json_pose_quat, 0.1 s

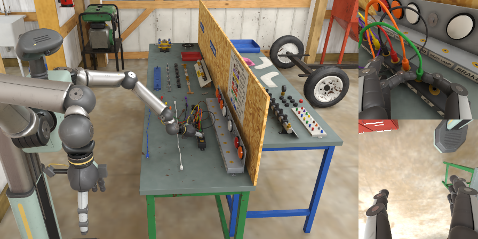R 339 -593 435, 0 0 -100, 0 100 0, 126, tips 0 -75 145, 23 74 147, 0 74 147, -23 74 147. L 763 387 46, 74 51 -44, 57 -82 0, 7, tips 0 15 129, 23 -78 145, 0 -10 131, -23 -78 145. Base. Camera 537 -1236 1057, 5 87 -49, 100 -6 0
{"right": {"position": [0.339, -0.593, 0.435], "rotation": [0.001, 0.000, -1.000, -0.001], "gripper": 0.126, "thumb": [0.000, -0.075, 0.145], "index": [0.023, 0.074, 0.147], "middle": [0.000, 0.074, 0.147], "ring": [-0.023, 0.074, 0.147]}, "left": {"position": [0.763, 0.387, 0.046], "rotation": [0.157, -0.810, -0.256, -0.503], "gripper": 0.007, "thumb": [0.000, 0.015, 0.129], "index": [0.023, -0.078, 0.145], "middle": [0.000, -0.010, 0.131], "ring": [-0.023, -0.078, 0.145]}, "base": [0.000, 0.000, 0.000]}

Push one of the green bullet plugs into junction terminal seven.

{"right": {"position": [0.340, -0.592, 0.435]}, "left": {"position": [0.761, 0.386, 0.038], "rotation": [0.156, -0.813, -0.253, -0.500], "gripper": 0.000, "thumb": [0.000, -0.007, 0.111], "index": [0.023, -0.078, 0.144], "middle": [0.000, 0.024, 0.098]}}
